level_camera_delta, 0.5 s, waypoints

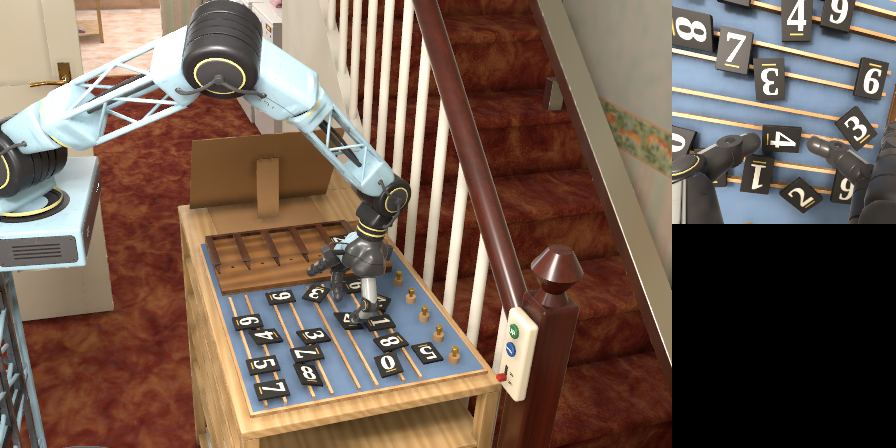R 49 883 1315, -23 97 -5, -43 -6 90, 57, tips 0 -41 165, 30 125 157, 0 39 167, -30 124 157. Camera 936, 1 46 89, 100 -3 0

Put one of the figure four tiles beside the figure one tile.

R499527501499503500499t500501498i500499500m500499499r500500500
